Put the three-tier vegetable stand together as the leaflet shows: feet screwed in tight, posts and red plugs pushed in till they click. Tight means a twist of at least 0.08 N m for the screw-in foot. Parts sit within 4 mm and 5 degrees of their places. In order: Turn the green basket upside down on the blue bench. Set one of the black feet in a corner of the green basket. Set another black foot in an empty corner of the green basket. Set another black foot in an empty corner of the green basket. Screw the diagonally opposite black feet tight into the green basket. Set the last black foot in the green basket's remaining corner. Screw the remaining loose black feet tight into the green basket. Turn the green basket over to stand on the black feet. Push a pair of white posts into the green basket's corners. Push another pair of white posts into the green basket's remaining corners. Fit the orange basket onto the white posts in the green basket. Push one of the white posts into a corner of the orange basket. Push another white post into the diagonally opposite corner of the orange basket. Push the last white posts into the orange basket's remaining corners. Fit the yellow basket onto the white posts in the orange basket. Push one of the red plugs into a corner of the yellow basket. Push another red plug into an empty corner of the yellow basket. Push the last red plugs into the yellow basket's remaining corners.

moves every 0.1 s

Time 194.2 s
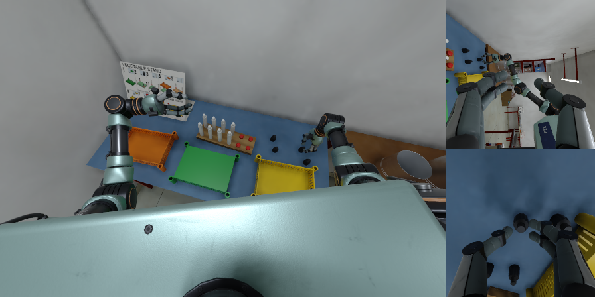C563 R618693354500600500518500402026t500478646i512521647m488521647e597609281 L464603352599500511501401488044t500531646i512471647m488470647e418618268

R499508499t500503500i500497500m500497500
R499504499t500503499i500498499m500498499
Rt500507498i500495499m500495499
Rt500502500i500499500m500499500
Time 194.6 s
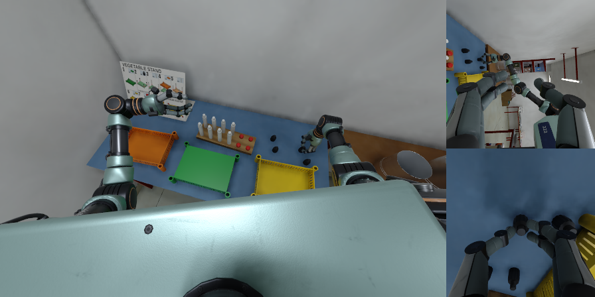C563 R618695354500600500518500402018t500483645i512518646m488518646e596609282 L464603352599500511501401488044t500531646i512471647m488470647e418618268

R500499499t500502501i500498501m500498501
Rt500502501i500497501m500497501
Rt500504500
Rt500505500i500495500m500495500
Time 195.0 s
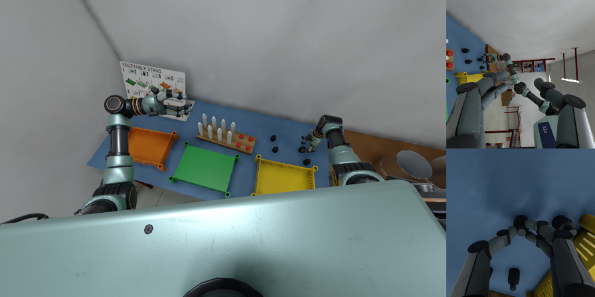C563 R618695354500600500518500402012t500486646i512515647m488515647e596609283 L464603352599500511501401488044t500531646i512471647m488470647e418618268

Rt500501500i500499500m500499500
Rt500504498i500496498m500496498
Rt500508496i500493497m500493497
Rt500511495i500491496m500491496
hold
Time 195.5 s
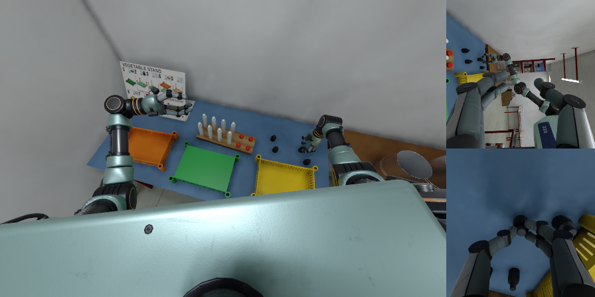C563 R618695354500600500518500402010t500487645i512515647m488514647e596609283 L464603352599500511501401488044t500531646i512471647m488470647e418618268

hold
R500498499t500509496
R500493499m500492497
R500487499
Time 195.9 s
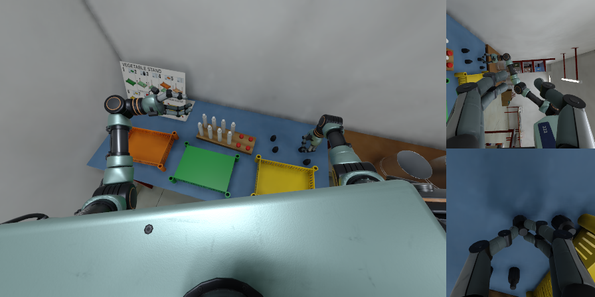C563 R618694354500600500518500402005t500490644i512513646m488511645e596609282 L464603352599500511501401488044t500531646i512471647m488470647e418618268

R500482498 L500499498
R499478499
R499480499
R499485499
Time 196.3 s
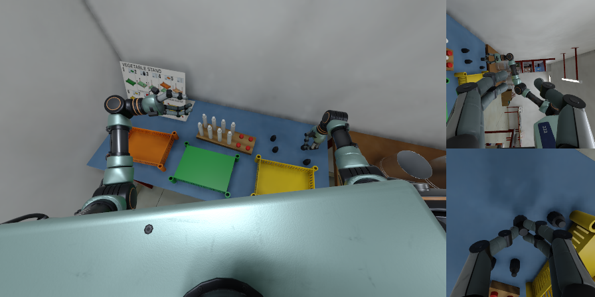C563 R618686354500600500518500402005t500490644i512513646m488511645e599609279 L464603352599500511501401488044t500531646i512471647m488470647e418618268

R500493498
hold
hold
hold
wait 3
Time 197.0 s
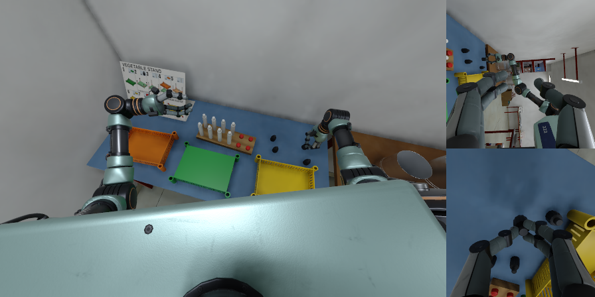C563 R618685354500600500518500402005t500490644i512513646m488511645e600609278 L464603352599500511501401488044t500531646i512471647m488470647e418618268

R500498500
hold
hold
hold
R487498501501498503500
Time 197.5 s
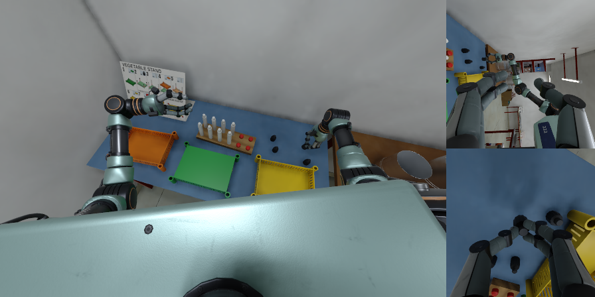C563 R618685354500600500518500402005t500490644i512513646m488511645e600608278 L464603352599500511501401488044t500531646i512471647m488470647e418618267

R474497505502496507500
R462496508503494510500
R453494511504493512500
R449493511505492513500
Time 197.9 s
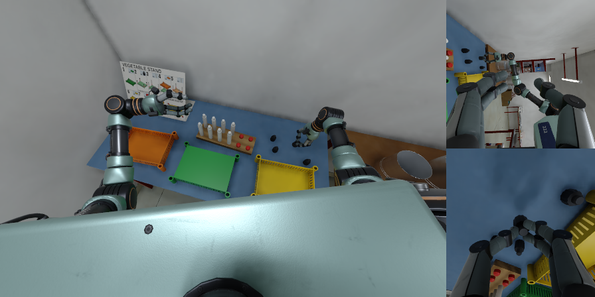C563 R606684357488599503524506403005t500490644i512513646m488511645e597611279 L464603352599500511501401488044t500531646i512471647m488470647e417618268

R448491511505492514500
R449490509505492514500
R449488509505492514500
R450485508506492514500
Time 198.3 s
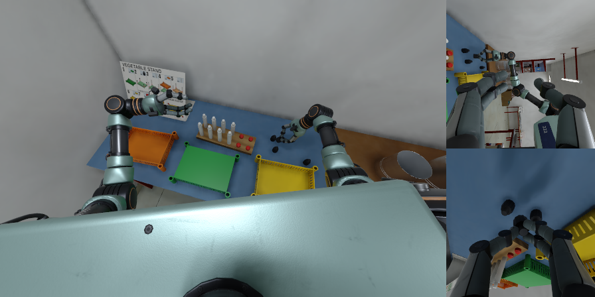C563 R580680363466594508534520408005t500490644i512513646m488511645e591613280 L464603352599500511501401488044t500531646i512471647m488470647e418618268

R450483507506492514500
R451481505506492514500
R452479505506492514500
R453477504506492514500
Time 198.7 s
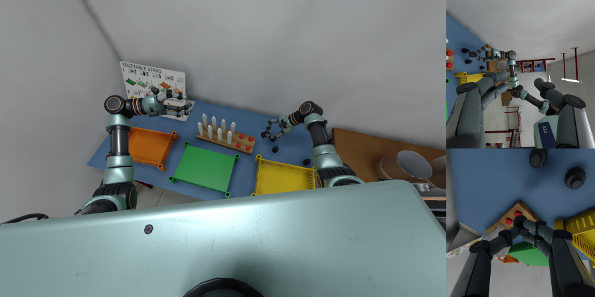C563 R558672366446583510539536415005t500490644i512513646m488511645e585616280 L464603352599500511501401488044t500531646i512471647m488470647e418618267

R453475503506491514500
R454474501507491514500
R454472500507492515500
R457470498507492514500
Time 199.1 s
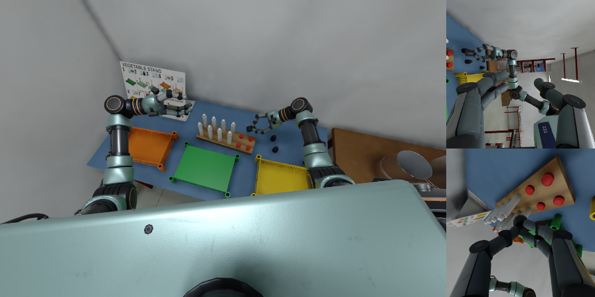C563 R537660367428569510540552425005t500490644i512513646m488511645e579618281 L464603352599500511501401488044t500531646i512471647m488470647e418618267

R458468497507492514500
R459466496508492515500
R460464495508492516500
R462463494508492515500
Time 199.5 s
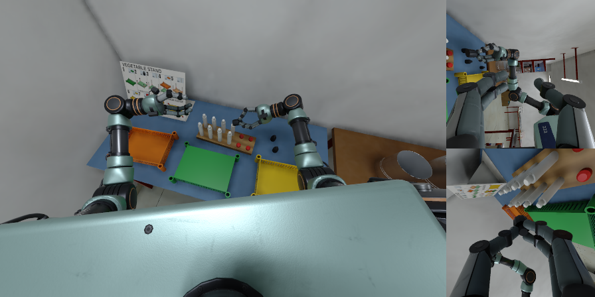C563 R519645365414551507535569436005t500490644i512513646m488511645e572619282 L464603352599500511501401488044t500531646i512471647m488470647e418618267

R465462493508492515500
R467460491509492515500
R468459490509492515500
R469457488509492516500
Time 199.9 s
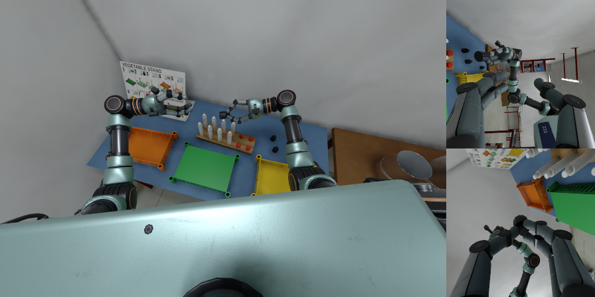C563 R505631363406533502527581448005t500490644i512513646m488511645e566620282 L465603351599500511501401488044t500531646i512471647m488470647e418618267

R472456487510492517500
R476458486509492516500
R478458486509493515500
R483466488507494512500
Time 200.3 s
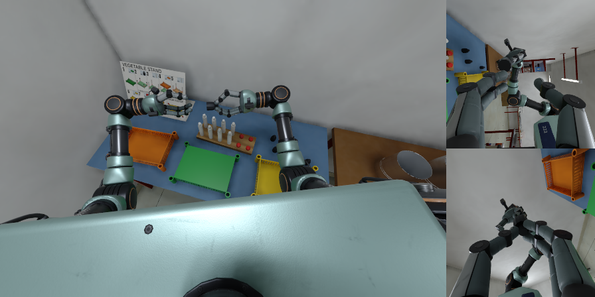C563 R493611357401510494511592463005t500490644i512513646m488511645e558620283 L465603352599500511501401488044t500531646i512471647m488470647e418618267

R490478492505496508500t500507497i500494498
R495488495
R498495498501499502500
hold
